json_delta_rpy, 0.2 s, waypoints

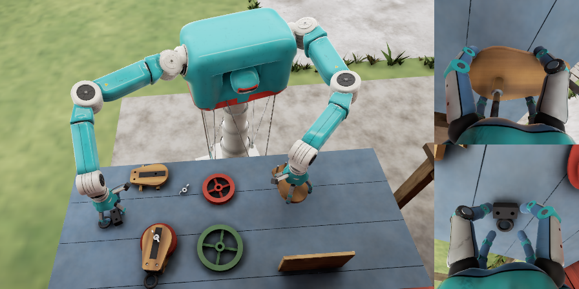R 416 -611 900, 0 1 -100, 83 -55 -1, 63, tips 0 -38 123, 38 0 123, 0 38 123, -38 0 123. L 535 42 933, 0 0 -100, -59 -81 0, 112, tips 0 63 124, 63 0 124, 0 -63 124, -62 0 124. Base. Camera 975 -325 1944, -57 13 -81, 28 96 -4

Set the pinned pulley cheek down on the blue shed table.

{"right": {"position": {"x": 0.5, "y": 0.2, "z": -0.1}, "rotation": {"roll": 0.0, "pitch": 0.2, "yaw": 0.0}, "thumb": {"thumb_x": 0.0, "thumb_y": 0.6, "thumb_z": -0.9}, "index": {"index_x": 0.3, "index_y": 0.0, "index_z": 0.1}, "middle": {"middle_x": 0.0, "middle_y": 1.0, "middle_z": -0.1}, "ring": {"ring_x": -0.3, "ring_y": 0.0, "ring_z": 0.1}}, "left": {"position": {"x": -28.7, "y": -47.6, "z": -7.1}, "rotation": {"roll": 0.1, "pitch": 0.1, "yaw": -43.5}, "grip": 0.77, "thumb": {"thumb_x": 0.0, "thumb_y": -35.9, "thumb_z": -1.5}, "index": {"index_x": -54.7, "index_y": 0.0, "index_z": -8.3}, "middle": {"middle_x": 0.0, "middle_y": 53.8, "middle_z": -8.3}, "ring": {"ring_x": 53.1, "ring_y": 0.0, "ring_z": -8.3}}, "base": {"forward": 0.4, "left": 0.0, "turn_left": 0.0}}
